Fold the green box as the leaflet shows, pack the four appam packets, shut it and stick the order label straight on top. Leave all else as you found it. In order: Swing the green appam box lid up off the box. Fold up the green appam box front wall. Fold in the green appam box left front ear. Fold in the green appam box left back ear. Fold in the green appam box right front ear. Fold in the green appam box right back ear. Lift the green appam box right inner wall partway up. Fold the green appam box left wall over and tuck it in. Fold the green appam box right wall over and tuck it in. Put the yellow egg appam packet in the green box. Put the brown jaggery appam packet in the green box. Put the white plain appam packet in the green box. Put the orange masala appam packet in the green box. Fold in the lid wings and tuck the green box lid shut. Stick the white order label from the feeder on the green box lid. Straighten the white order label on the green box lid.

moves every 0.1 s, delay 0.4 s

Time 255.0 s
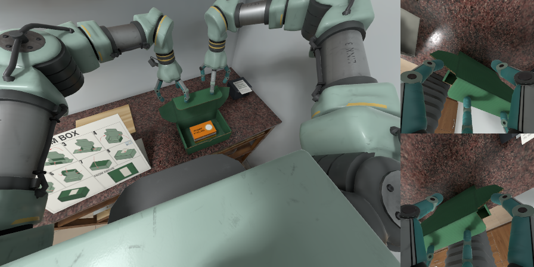C560 R516605380500600495580497440102t500441647i550529646m448530646e572528342 L473605362504600496513503599101t500558647i551472647m448470646e429537307 E480559

R506511502478500512500 L492511497493500476500m503500500
R505510501479500512500m503500500 L493511496493500477500
R503507500485501509500 L495508496495499483500
hold
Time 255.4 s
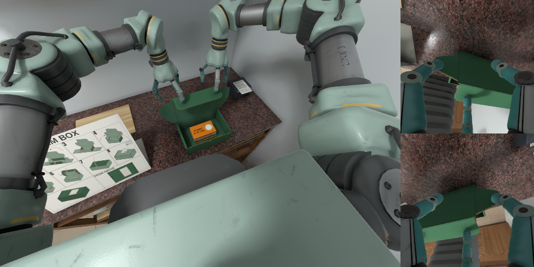C560 R518606381495598483589496454101t500441647i550529646m449529647e570532343 L471606362516598492530503595100t500558647i550471647m450471647e425541306 E480559

hold
Rm503500500
R500499498500500500500
L499499498
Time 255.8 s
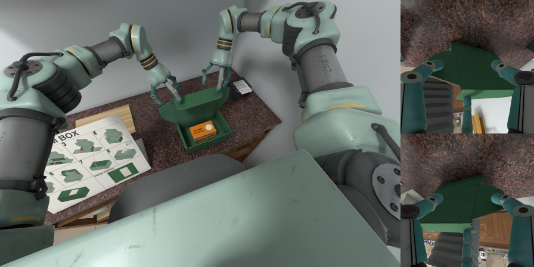C560 R520610382484591461589497455101t500441647i550529646m449529647e566540345 L470610361539591485531503595100t500558647i550471647m449471647e419550305 E480559

Lm503499500
hold
R500499497t500504500i496497500m505498500 L499500497t500496500i496502500m506502500
R502500494503504500500t500512500i489493500m511494500 L500500493502497501500t500488500i490506500m511506500
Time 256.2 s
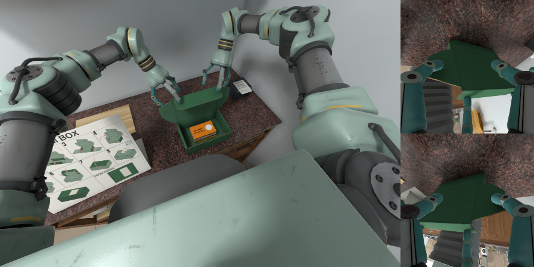C560 R520610382482589459589497455101t500441647i550529646m449529646e565541346 L470610361542589484530502595100t500558647i550471647m449471647e418551304 E480559

R505500490505508501500i489493500 L500501489504493503500i490506500
R507500487507512501500t500508500i495497500m511494500 L500501485505489504500t500492500i491505500m511506500
R508500486507514501500t500504500i495498500m499502500 L500501483505486505500i496502500m499498500
R507501487508519498500t500504500 L500502484504481507500t500496500i497502500
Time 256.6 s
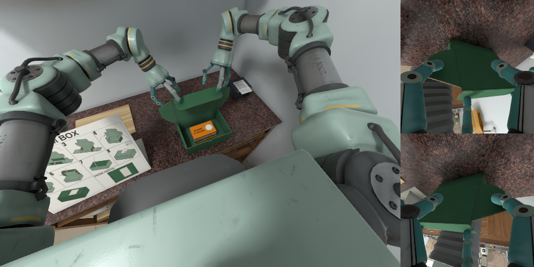C560 R520610382482589458589497455100t500442647i550529646m449529646e564541346 L470610361543589484530503595099t500558647i550471647m449471646e418551304 E480559

R506503489509525494500t500502500i496498500m505498500 L500503486502476510500t500497499i495503499m507502499
R504503490509529491500t500504499i494496499m511493499 L501503489500472512500t500496499i493504499m512506499
R504503491508530490500t500505499i493496499m512492499 L501504490499470512500t500495499i493504498m512508499
R503503490505528492500m509493499 L502503490498472509500i493502499m510506500
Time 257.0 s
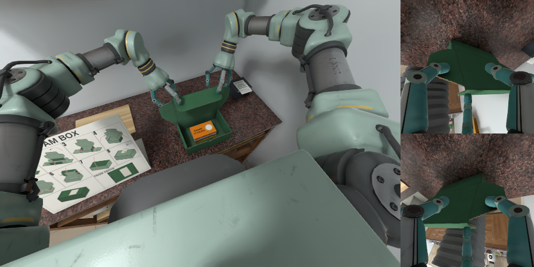C560 R521610379478591466584500446079t500453647i540523646m457524646e575540343 L470611358540591492521500598078t500546647i539478647m456476647e411551301 E480559

R503501489502526495500t500499501i501504501m502497501 L503502489497474505500t500502501i502496501m503503501
R502500487499523497500i502506501m501497501 L505500489497477502500t500503501i503494502m501503501
R501500487498521499500i502507501 L507500489498479500500i503493502m500504501
R498499486497517501500t500499500i501507501m500495500 L509499490499483497500i502492501
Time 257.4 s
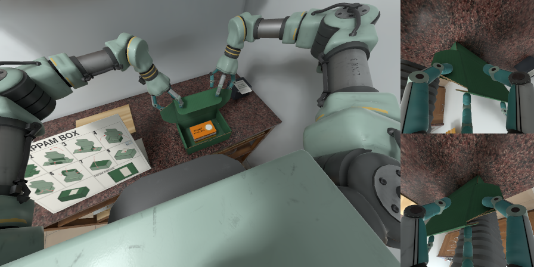C560 R523612377478595480566500425070t500458646i537518646m461525646e585538340 L470612355530595502494499600069t500541646i536482646m460476646e406549300 E480559

R496498485496513503500i500507501 L512498491499487495500m500506500
R492498484495509506500i499507501m499494500 L515498493500492492500i500492500m500507500
R488497483494505508500i498507500 L518497496501495490500m499507500
R485496484494501510500i496506500m498495500 L520496498503499488500i498493500
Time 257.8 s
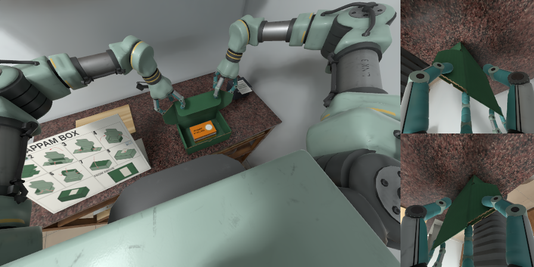C560 R524612374478597487545498411070t500457647i538518646m463525647e590538337 L471612352525597507469501595070t500543647i537482647m463475647e406548299 E480559

R485496484494498511500 L520496499503502488500i496494500
R490498482497496510500i495504500e505506498 L517498494505504491500m499504499
R497501480502496507500i494503500e513505493 L513501487506504496500i494496499
R503502479506496505500i493502499e519503489 L511502481508504500500i493497499m499503499
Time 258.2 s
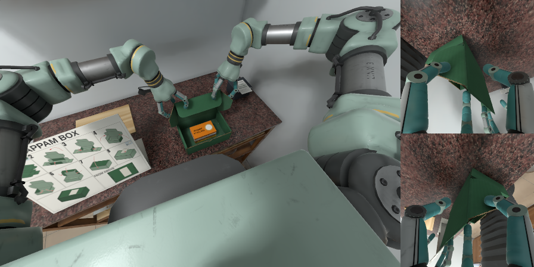C560 R523612370472595486535496406072t500457647i541522647m463522647e593539336 L475612350530595510459504591071t500543647i541479647m464478647e404551298 E480559

R506502479507496504500i493501499m500500501 L509503480508503502500i493498499m499502500
R505501484505497503500i492501499m501500500 L507501484506502502500i493500499m499501500
Ri492500499m501501500 Li493501499m500499500
R500499495m502501500 L501500495i493501499
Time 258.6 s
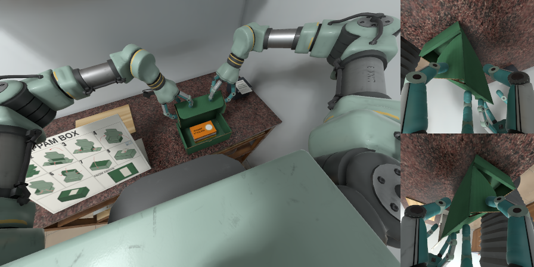C560 R520612365463591481538496408073t500457647i541524647m462519647e596541334 L481612349540591512462504592072t500543647i541476647m463480646e403555297 E480559

Rm502501500 Li493501500
Ri492499500m502501500 Li493502500m501499501
Ri492498500 Lm502498501
R499499497501500500500 L501499498501501500500i493503500
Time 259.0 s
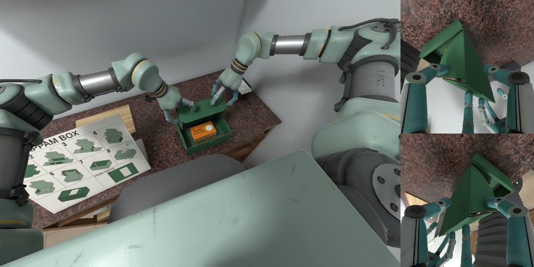C560 R521613361461591485541503409072t500457647i539524647m461520647e601542331 L483613345538591518465496593071t500543647i539475646m462482646e401556296 E480559

R501502491503498501500i492497500 L504502492502502501500m502499500
R503506483505496501500i492498499 L507506485504504502500i494503500
R505509477506494501500i492498499m500501500 L510509479505505504500i494503500m500500499
R506512475507494501500i492498499 L511512477506506505500
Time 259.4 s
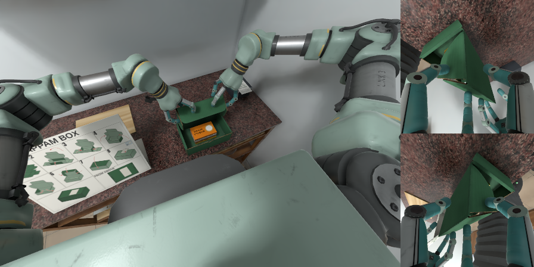C560 R521613361461591485541503409072t500457647i538524647m463521647e602542331 L483613344538591518465496593071t500543647i537476646m462479647e401556296 E480559

R506514475508493501500 L511513477506506505500m499500500
R506516476509493500500m499500500 L511516478507507506500
R505518477510494499500 L511518479507506507500
R504519478511494499500 L510519480507506508500
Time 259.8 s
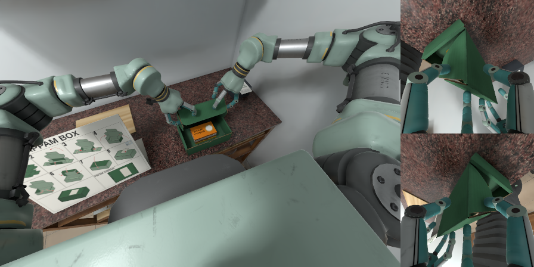C560 R523615357461591488544507411070t500457647i538522647m463521647e604543329 L484615341537591519468493594069t500543647i537478647m463479647e401556296 E480559

R504521479511495498500 L510520482506505509500
R503522481511495497500 L510522483506504510500i495499499
R502523482511496497500 L509523485506504511500
R502522484511496497500 L508523486506504510500
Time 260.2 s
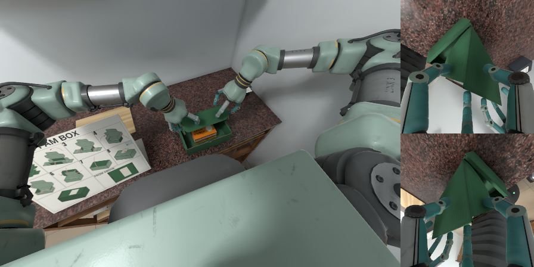C560 R525620351462592494550515415070t500457647i537521646m463522647e609545326 L487620335532592523475485596069t500543647i537480647m462478647e403557297 E480559

R501516488i493500500e499506502 L505516490504503507500i495498500
Re497503502 L503509494
Ri494501500
Ri496501499
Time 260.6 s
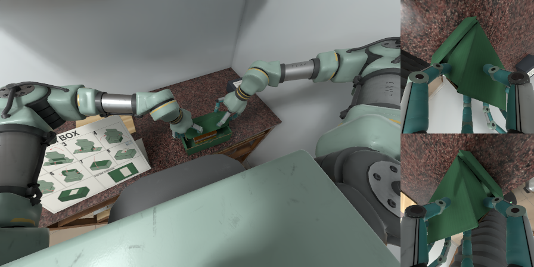C560 R527627346465593503555523420070t500457647i537521646m463522647e611548324 L489627330523593528481476595069t500543647i537480646m462478647e408558300 E480559

R499499499501500500500m501499500
R499499499i497501499 Li496499499
Ri497501499 Lm501501500
Ri498501500 Li497499499
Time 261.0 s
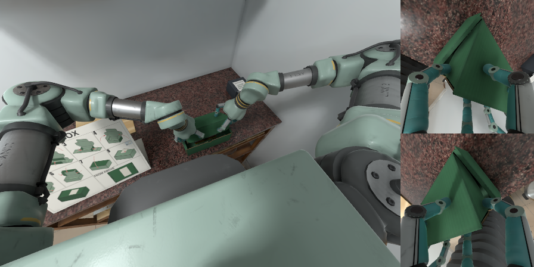C560 R527631343466594508557527423069t500457647i535521647m462522647e611549325 L491631328519593530485472595070t500543647i536478647m462478647e412558302 E480559

Rm500498499
Ri498501500 Li497500500
R500504496502499499500i498500500 L501504496501501502500
R500510491504498498500m501498500 L503511492502503504500i498500500m501501500
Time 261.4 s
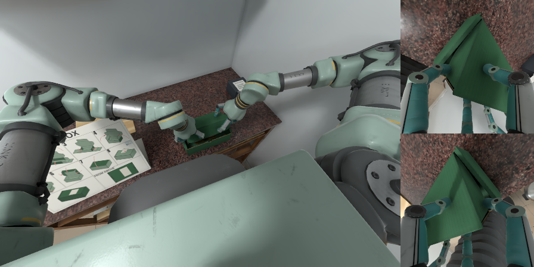C560 R527631343466594509557528423069t500457647i535521646m463522647e611549324 L491631328518594530485472595070t500543647i536478646m462478647e412558302 E480559

R501516489505495496500i499500500 L504516490501506506500
R501518490504493495500 L504519491499508507500
R500516492502491493500 L503516494496509507500m502501500
R499512495499490491500t500501500 L502513497493510506500i497501500
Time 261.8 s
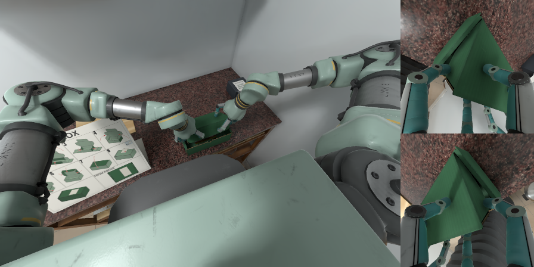C560 R527631343466594509558528423070t500457647i536522647m462522646e611549325 L491631328518594530486472595070t500543647i536478646m462478647e412559302 E480559

R498509497497490490500 L501509499491510505500i497502500
R497506498495490490500t500501500i497498499 L500507500490510504500
R497504499494491489500i496497499 L500505500488509503500i496503499
R498502500492493489500i496496499e471488519 L499503500487506502500i497503499e506500502
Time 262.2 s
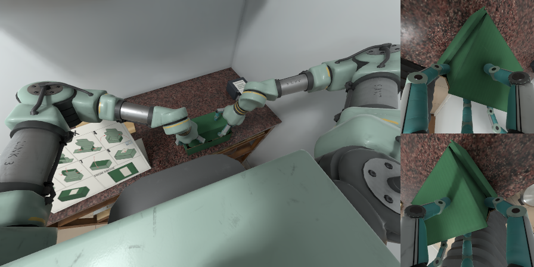C560 R528636341470595511563529428072t500456647i538523647m462522646e609551326 L492636326514595529494471596071t500544646i538477647m462478647e416560304 E480559

R498501501491496488500m502498500 L499501500485504501500i497503499
R499500501490497488500i496496499 L498501500485503501500i498503500
R499500501490498488500 L498500500484502501500m500502499
R500500501490498488500i496497499 L497501500484502501500
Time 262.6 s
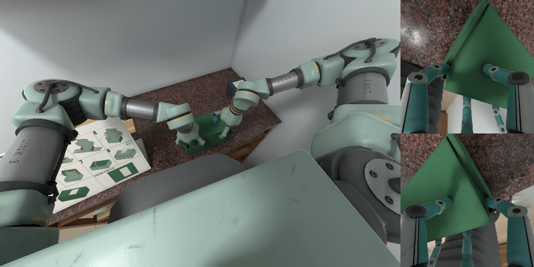C560 R528639340479598505573519434071t500457646i538524647m462521646e603550331 L492639326511598519505481598070t500543646i537477647m463478647e419559305 E480559

R500500501490499488500 L497501500484501502500
R500500501490499488500i499499500m500501500 L498501500484501502500i501499500m499499500
R499501500490499488500i502501501m499502500 L499501500485501502500i502499500
R498501500491498488500i503502501 L499502500485502501500i502498500
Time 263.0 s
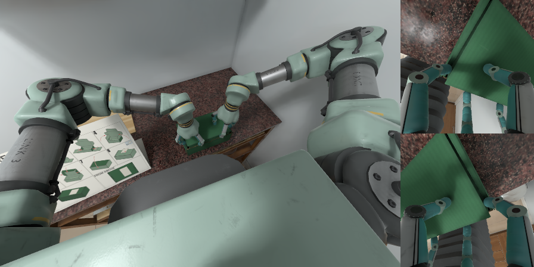C560 R528639341491599495577504436070t500457646i537522646m463521647e594546336 L491639326510599503509496599069t500543647i536479646m463478647e421559306 E480559

R498501499493499490500 L499501499488501501500
hold
Rt500499501 L500502497
hold
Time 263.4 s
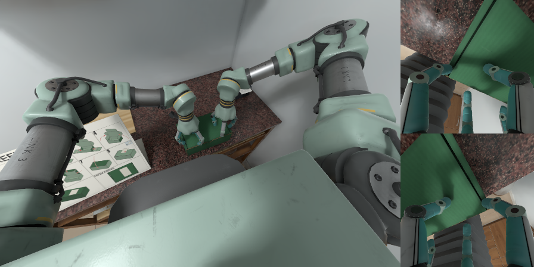C560 R529640341503599484577487438067t500457646i535520646m464521647e586545340 L491640325508599487510513599068t500543647i536480646m463479646e425559306 E480559

hold
R501488497t500501501i499499500m501499500 L497483498500500499500t500499501i499501500m501500501
R501475497500501499500t500510500i491495500m508495500 L494465500502500497500t500490500i492505500m508504500
R498466498503507501500t500505499i495497499m505497499 L484451509508498493500t500496500i495503500m505502500
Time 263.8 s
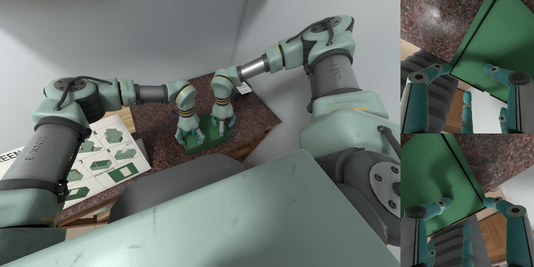C560 R528640341511597479576478439069t500458646i537521646m463521646e580544342 L491640326508597477511522597070t500543646i537478646m463479646e428560307 E480559

R495465498507513502500t500515495i481489494m519489494 L473448515515496488500t500485496i481511494m519511494
R494472497511519503500t500503500i498499500m502499500 L464452521521495485500t500497500i498501500m502501500
R493479498513523504500i500500501m500500501 L459455524524494482500t500496501i499501501m502501501
R492483499514525504500t500510498i488493497m512493497 L458456526525494481500t500492499i491506498m509505498
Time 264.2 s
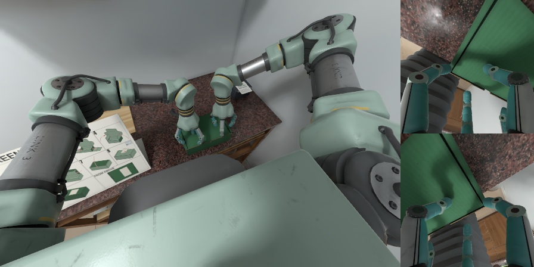C560 R529638341512597478576477439064t500460647i535520647m465520647e580543342 L491637326508597478511521597065t500540647i535480647m464480647e426557307 E480559

R493486499514525505500t500500501i501500501m500500501 L458457527525494481500t500499500i501500501m500500501
R493486498514525505500t500508498i490494497m510494497 L459458527526494481500
R493487498514524505500t500494502i507504503m493504503 L458459527526494481500
R495490498510518503500e502497499 L458459527526493481500t500502501
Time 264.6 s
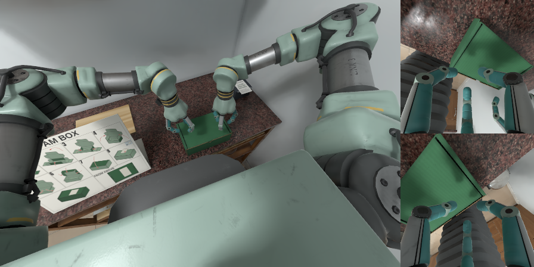C560 R527628341506599486565486426046t500468646i527515645m473515645e586538339 L482622332523597497508501600047t500532646i527484646m473484646e408550300 E480559

R496493498506511502500 L457459527526493481500i501499500
R498496499 L458459527526493481500
L458460527526494481500
R500499499 L459461527526494481500e475526460
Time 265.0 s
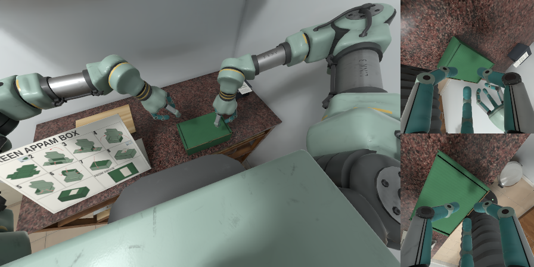C560 R525624341499600501543501410032t500474645i520511644m480511644e590538337 L470608342541588524499473596044t500530646i526485646m474485646e388552287 E480559

L460463526525494482500e482524467
L471472519519495487500
L483483510
hold
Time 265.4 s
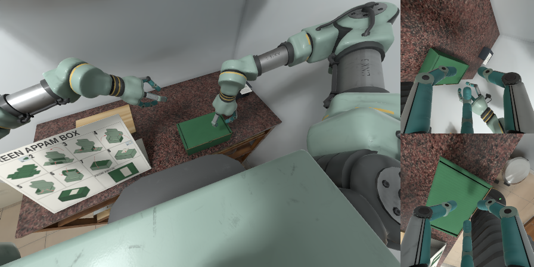C560 R524623342498600506534507406046t500469647i527515647m474515647e591537337 L458596352555568549485450585046t500531647i527484646m473484646e376558273 E480559

L499497500502499498500
L500499499
hold
hold
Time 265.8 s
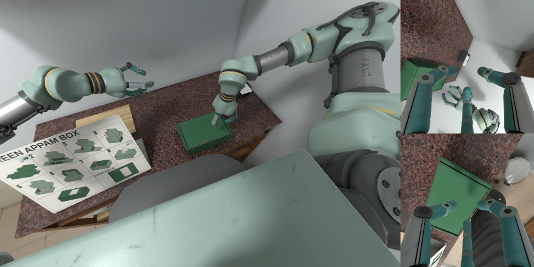C560 R524623342498600506534507406046t500469647i527515647m473515647e591537337 L448586359561546565472436571046t500531647i527484646m473484646e371564264 E480559

hold
hold
L502499499
R501500499
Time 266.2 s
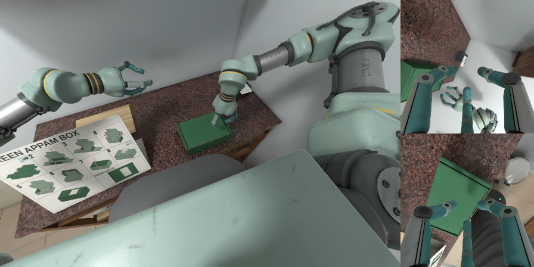C560 R524623342498600506534506406046t500469647i527515647m473515647e591537337 L447585360561544566470435570046t500531647i527484646m473484646e371565263 E480559

hold
hold
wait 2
B500500498
B500500491
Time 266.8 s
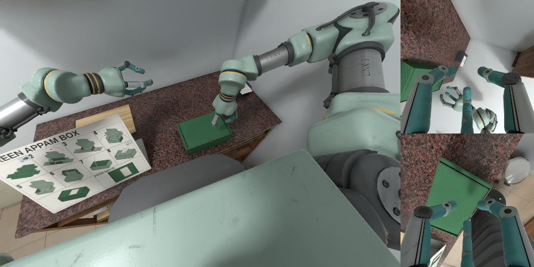C560 R524623342498600506534506406046t500469647i527515647m473515647e591537337 L447585360561544566470435570046t500531647i527484646m473484646e371565263 E480559

B500500480
B500499469
B500499460
B500499450
B500499441
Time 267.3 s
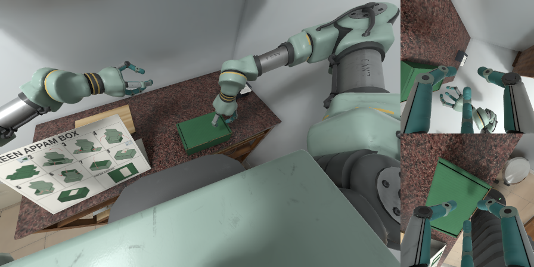C560 R525623342498600506534506406046t500469647i527515647m473515647e591537337 L447585360561544566470435570046t500531647i527484646m473484646e371565263 E480559

B500499434
B499499428
B499498423
B500498419
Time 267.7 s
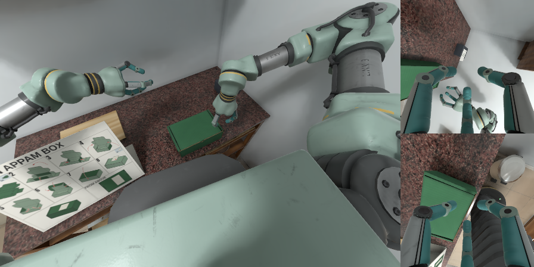C560 R525623342498600506534506406046t500469647i527515647m473515647e591537337 L447585360561544566470435570046t500531647i527484646m473484646e371565263 E480559

L502498498 B500498417
B500499416
B500499417
B500498419
